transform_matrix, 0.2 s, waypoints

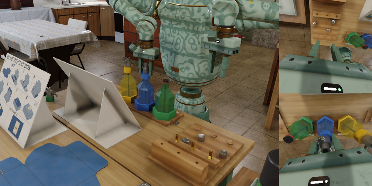R 384 32 194, 0 0 -100, 32 -95 0, 40. L 391 410 307, 1 -1 -100, 0 -100 1, 39. Base. Camera 1096 867 590, -57 -71 -42, -78 63 1
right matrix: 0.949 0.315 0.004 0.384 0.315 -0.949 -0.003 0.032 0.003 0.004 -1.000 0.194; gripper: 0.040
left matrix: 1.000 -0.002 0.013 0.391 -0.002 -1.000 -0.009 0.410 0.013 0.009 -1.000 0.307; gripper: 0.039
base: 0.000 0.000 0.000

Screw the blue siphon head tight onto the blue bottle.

right matrix: 0.946 0.324 0.003 0.384 0.324 -0.946 -0.003 0.032 0.002 0.004 -1.000 0.193
left matrix: 1.000 -0.002 0.013 0.391 -0.002 -1.000 -0.009 0.410 0.013 0.009 -1.000 0.306
